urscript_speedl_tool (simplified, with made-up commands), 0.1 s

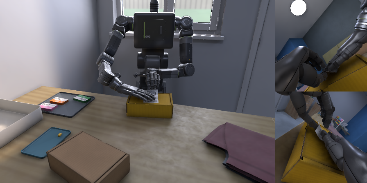R 0 487 944, 36 93 -11, 88 -37 -28, 30, tips 55 104 74, 27 145 95, 4 153 102, -18 145 97, -40 123 85. L 66 414 986, -3 53 -85, 2 85 53, 11, tips 15 -33 124, 21 -60 125, 3 -59 125, -13 -60 121, -27 -60 110. Base. Camera 1321, 0 40 92, 100 0 0

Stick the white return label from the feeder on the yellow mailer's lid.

right: speedl(in_tool([-0.001, -0.019, 0.053, 0.00, 0.00, 0.00]), a=5)
right: rq_move(174)
right: set_thumb([0.000, 0.000, 0.000])
right: set_index([0.000, 0.000, 0.000])
right: set_middle([0.000, 0.000, 0.000])
right: set_ring([0.000, 0.000, 0.000])
right: set_little([0.000, 0.000, 0.000])
left: speedl(in_tool([0.000, 0.000, 0.000, 0.00, 0.00, 0.00]), a=5)
left: rq_move(210)
left: set_thumb([0.000, 0.000, 0.000])
left: set_index([0.000, 0.000, 0.000])
left: set_middle([0.010, -0.012, -0.001])
left: set_ring([0.000, 0.000, 0.000])
left: set_little([0.000, 0.000, 0.000])
set_base([0.000, 0.000, 0.00])
